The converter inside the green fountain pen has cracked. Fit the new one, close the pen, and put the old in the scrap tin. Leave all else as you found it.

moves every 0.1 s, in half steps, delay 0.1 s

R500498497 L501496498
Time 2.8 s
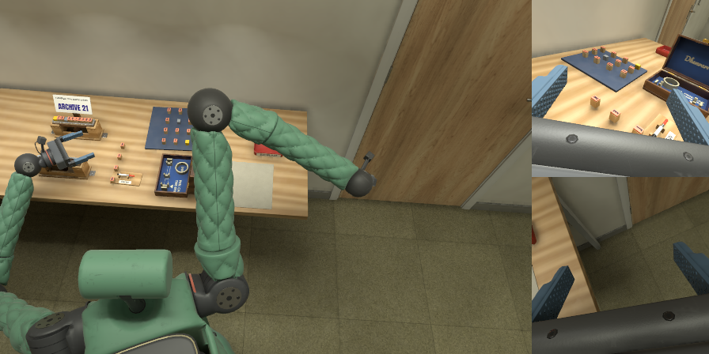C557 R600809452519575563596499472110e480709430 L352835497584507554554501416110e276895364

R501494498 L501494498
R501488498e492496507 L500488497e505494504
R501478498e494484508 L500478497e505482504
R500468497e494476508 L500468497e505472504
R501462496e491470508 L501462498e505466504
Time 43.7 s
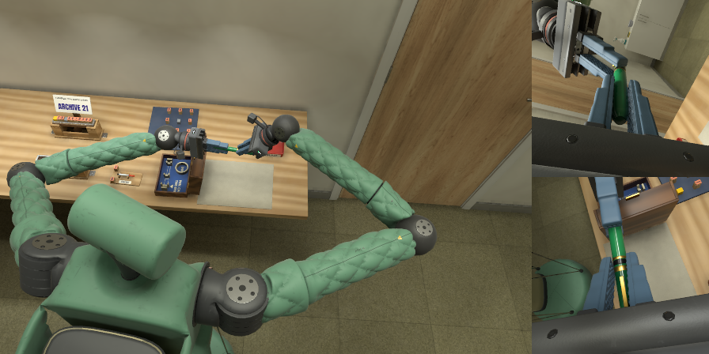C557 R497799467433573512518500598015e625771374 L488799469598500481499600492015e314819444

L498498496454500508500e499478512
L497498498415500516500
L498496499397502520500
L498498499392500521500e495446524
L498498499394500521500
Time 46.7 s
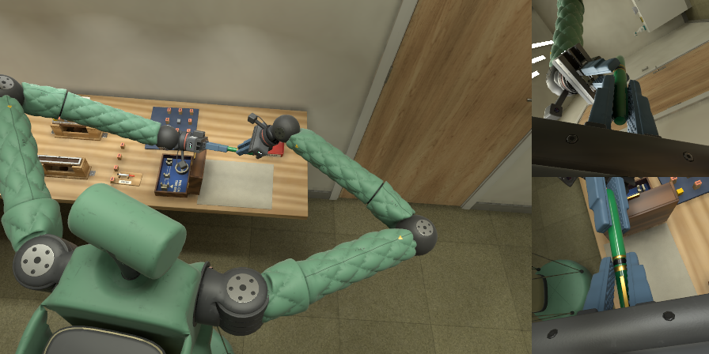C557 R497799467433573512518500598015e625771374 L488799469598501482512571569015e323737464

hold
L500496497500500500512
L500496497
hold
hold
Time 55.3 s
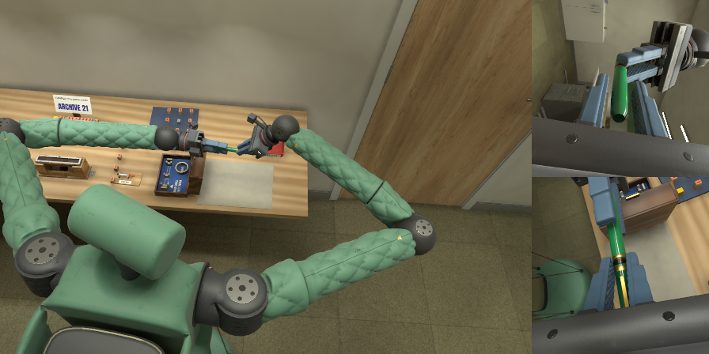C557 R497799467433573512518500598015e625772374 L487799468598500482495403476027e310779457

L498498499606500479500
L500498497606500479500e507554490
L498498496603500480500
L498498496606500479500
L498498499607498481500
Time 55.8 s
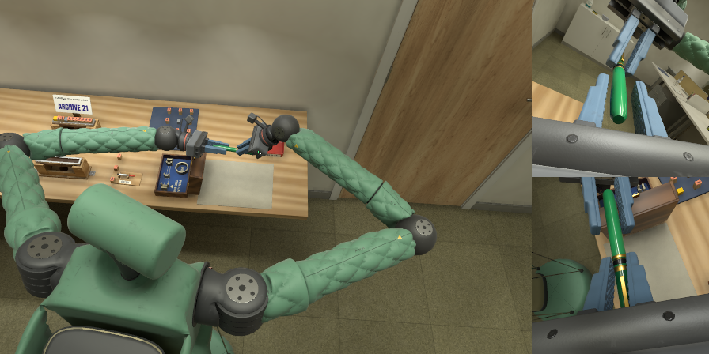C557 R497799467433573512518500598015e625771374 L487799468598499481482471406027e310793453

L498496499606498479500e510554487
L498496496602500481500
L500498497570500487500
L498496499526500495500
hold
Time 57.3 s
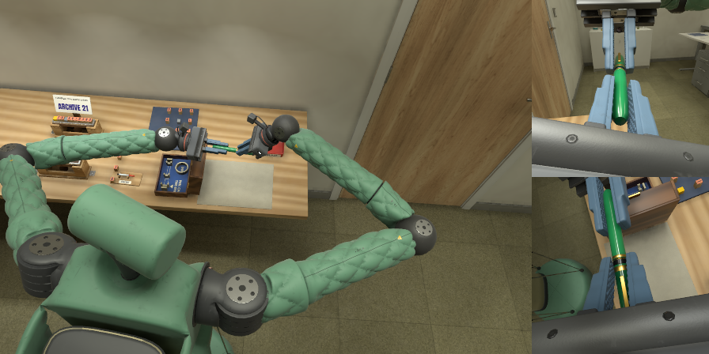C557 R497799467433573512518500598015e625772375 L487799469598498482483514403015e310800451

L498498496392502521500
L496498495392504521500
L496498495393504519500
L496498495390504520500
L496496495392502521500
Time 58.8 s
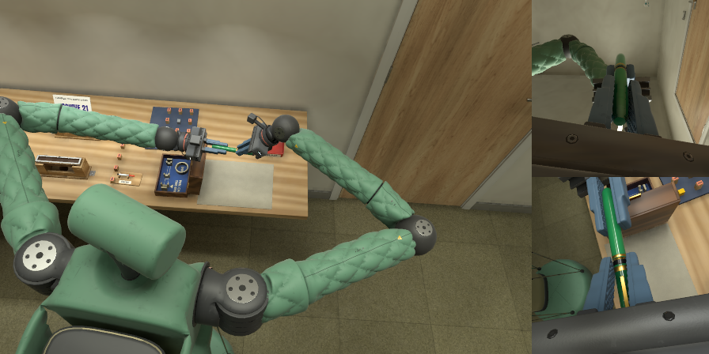C557 R497799467432573512517500598015e625772374 L487799469599500483517484597015e315755461

L495498496390504520500
L495496496394504521500
L495496496426502515500e536442509
L495496496471502506500
hold
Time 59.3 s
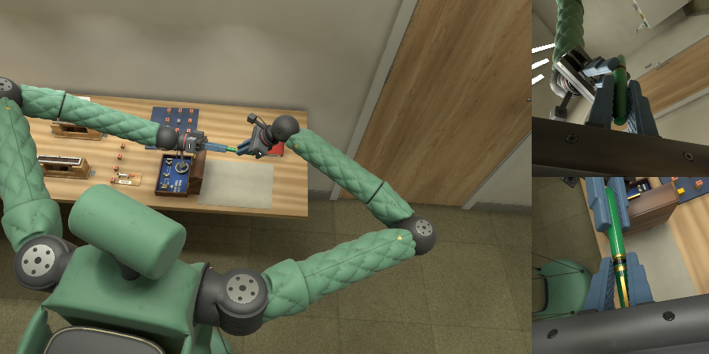C557 R497799467433573512518500598015e625772375 L487799468598500483512569571015e322738463

hold
L497496498500500500500
hold
hold
hold
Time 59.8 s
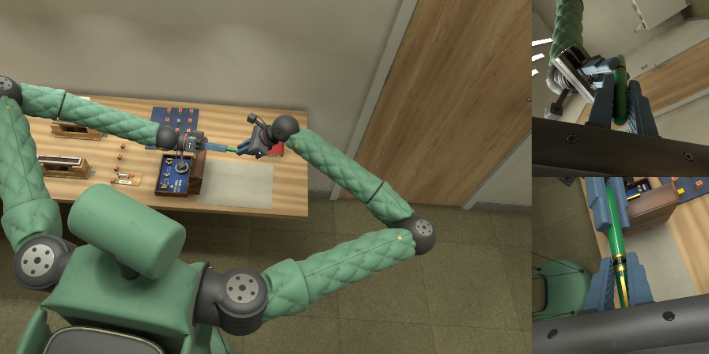C557 R497799467433573512518500598015e625772374 L487799468599501483511571569015e323737463

L497498498500502500512
hold
hold
hold
L497496498510502497500
L497498498550502490500
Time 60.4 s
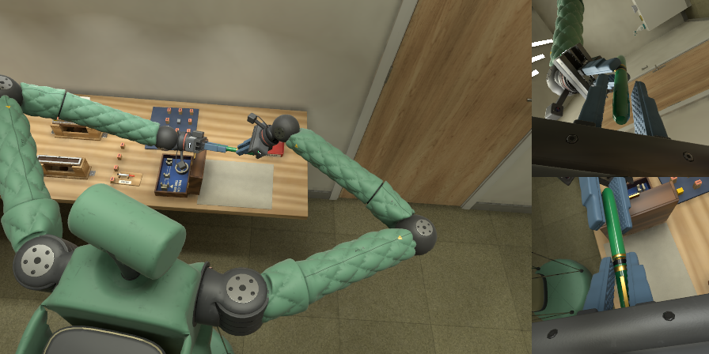C557 R497799467433573512518500598015e625771374 L487799468598501482512571569027e323737463

L497498498589502485500e487550500
L496498499606500479500e481560498
L496496499608500479500
L498498496607500481500
Re497506508 L500498497606498479500e486566495
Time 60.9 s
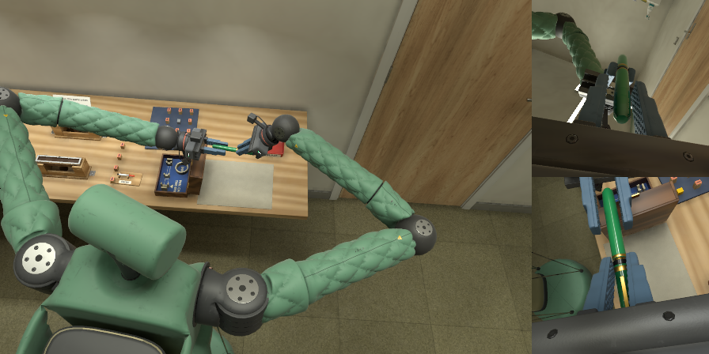C557 R497799467433573512518500598015e625772375 L487799468598500481519500598027e317750462

L498498499608498479500
L498496499607500481500
L498496499607500481500
L498498499606500479500
L497498498606500479500
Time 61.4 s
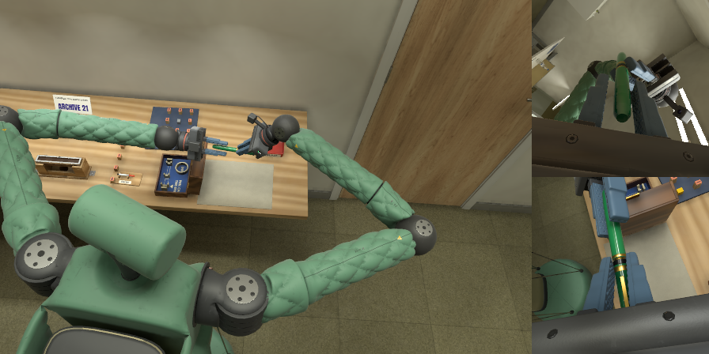C557 R497799467433573512518500598015e625772374 L487799468598500482509414549027e312767459

L497496498608498479500e497556490
L498496496604498481500
L500498497607500481500
L498498499604500481500
L498498499606500479500
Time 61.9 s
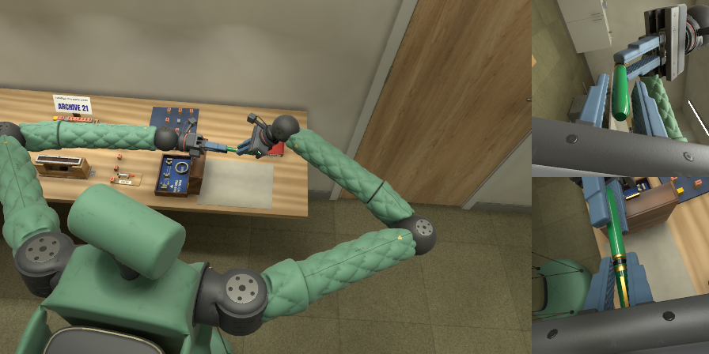C557 R497799467433573512518500598015e625771374 L487799468598500482491413452027e310782456

L498498496606500479500
L498498496607500481500e508554489
L497496498606500479500
L498496499604500481500e510556487
L498498499604500481500e511554488
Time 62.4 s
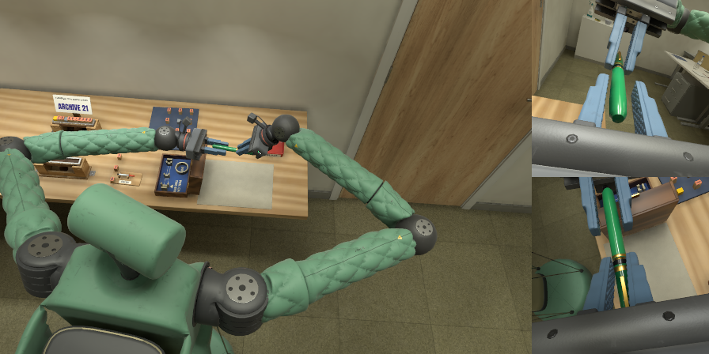C557 R497799467433573512518500598015e625771374 L487798468598499481481499402027e310797452

L500496497606500479500
L500498497606500479500e516566482
L498498496597500481500
L497498498556500489500
L497498498518500496500
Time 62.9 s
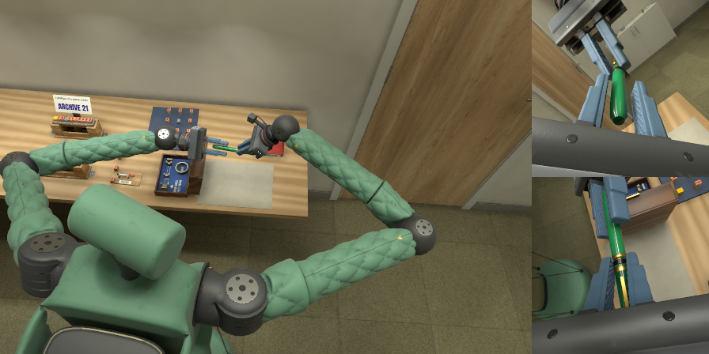C557 R497799467433573512518500598015e625771374 L487799468598499481490584446027e312811447

hold
L498496499500500500473
hold
hold
hold
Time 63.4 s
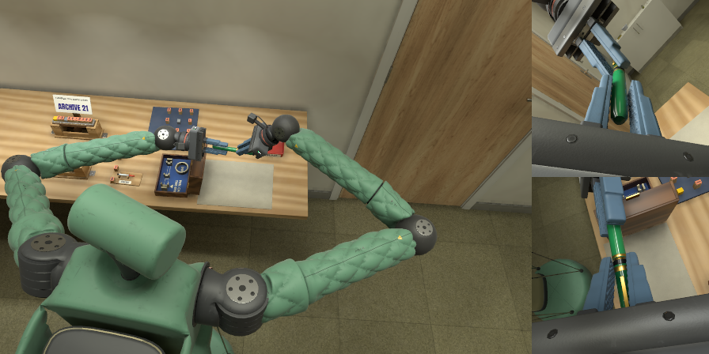C557 R497799467433573512518500598015e625771374 L487799468598500481491588454015e312812447

L498498496489500502500
L498498496450500510500
L498498496411500518500e497452520
L498498496396502519500e498444523
L498500496393502519500
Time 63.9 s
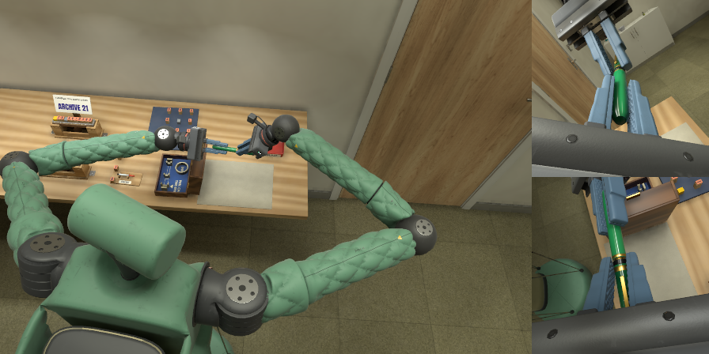C557 R497799467433573512518500598015e625771374 L487798468598499482487565425015e311807448

L498498496394502521500
L498498496394504521500
L496500495392504521500
L496500495392504521500e506440522
L496498495393504522500
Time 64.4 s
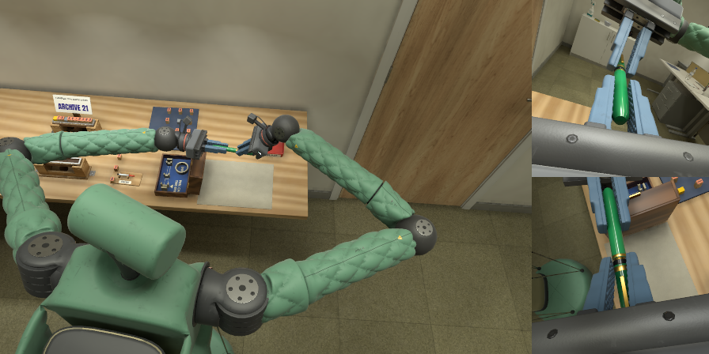C557 R497799467433573512518500598015e625771374 L487798469598498483483467407015e309794452

L498498493393504522500
L498498493393504519500
L498498493391504518500
L496498495393504519500
L496496495391504518500e517432520
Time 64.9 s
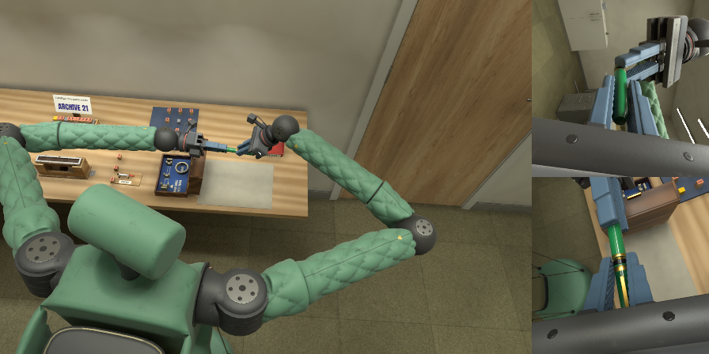C557 R497799467433573512517500598015e625771375 L487799469599499484496402481015e310780456

L498496493394504518500
L498496493393504519500
L496496495393504519500
Re496502509 L496496495394504518500e528426519
L496496495394502518500
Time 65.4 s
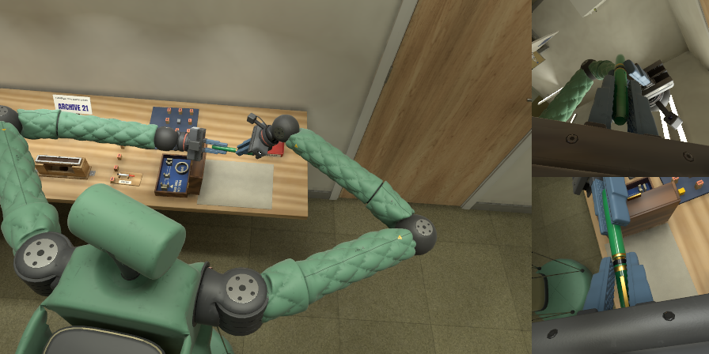C557 R497799467433573512517500598015e625771375 L487799469599500483513434574015e312764460

L496496495393502519500e537418518
L496496495394504518500
L498496496391504518500
L498498496393502519500e545424514
L497496498402502517500
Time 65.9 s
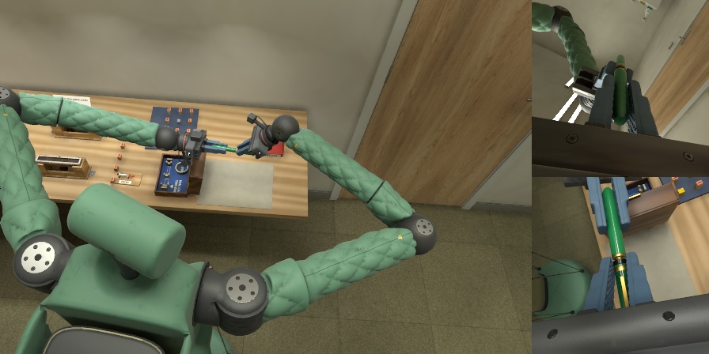C557 R497799467433573512518500598015e626771374 L487799468598500482517531594015e319746462

L498496496443502510500
hold
hold
L495498496
L487498498e510490503
